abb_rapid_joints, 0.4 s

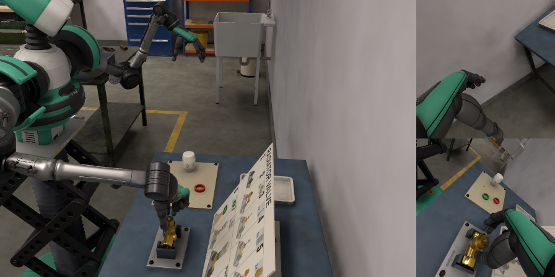R joints 95 67 -103 82 -50 69 95, 481 -323 96, 0 0 -100, 4 100 0, 44, tips 15 17 124, 24 76 125, 6 77 125, -10 39 63, -21 39 57. L joints 31 47 25 118 54 -115 5, 419 423 299, 0 0 -100, -100 0 0, 96, tips 15 12 123, 21 -106 124, 4 -106 125, -13 -107 122, -28 -104 102. Torso joints 273. Base. Camera 666 -1027 726, -10 87 -48, 99 11 0
T_ROB_R: MoveAbsJ [95.3,67.3,-103.4,82.1,-50.2,69.4,95.4], vmax, fine, tool0;
T_ROB_R: g_MoveTo 44.2;
T_ROB_R: Set_thumb [15.1,17.2,124.3];
T_ROB_R: Set_index [23.9,76.2,125.5];
T_ROB_R: Set_middle [6.5,76.6,125.3];
T_ROB_R: Set_ring [-9.9,39.4,62.7];
T_ROB_R: Set_little [-21.3,39.4,57.0];
T_ROB_L: MoveAbsJ [31.2,46.7,24.9,117.6,53.6,-114.9,5.2], vmax, fine, tool0;
T_ROB_L: g_MoveTo 96.0;
T_ROB_L: Set_thumb [15.1,12.0,123.1];
T_ROB_L: Set_index [21.1,-105.6,124.2];
T_ROB_L: Set_middle [4.0,-106.2,125.3];
T_ROB_L: Set_ring [-12.6,-106.9,121.5];
T_ROB_L: Set_little [-28.1,-104.4,102.2];
Set_torso [272.9];
Set_base [0.0,0.0,0.0];

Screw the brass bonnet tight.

T_ROB_R: MoveAbsJ [94.9,50.1,-104.3,63.2,-52.8,97.3,56.8], vmax, fine, tool0;
T_ROB_R: g_MoveTo 44.5;
T_ROB_R: Set_thumb [15.2,16.7,124.3];
T_ROB_R: Set_index [23.9,76.9,125.6];
T_ROB_R: Set_middle [6.5,76.8,125.3];
T_ROB_R: Set_ring [-10.1,39.7,65.7];
T_ROB_R: Set_little [-21.4,39.5,58.9];
T_ROB_L: MoveAbsJ [31.2,46.7,25.0,117.7,53.6,-115.0,5.2], vmax, fine, tool0;
Set_base [-0.1,-0.2,0.0];
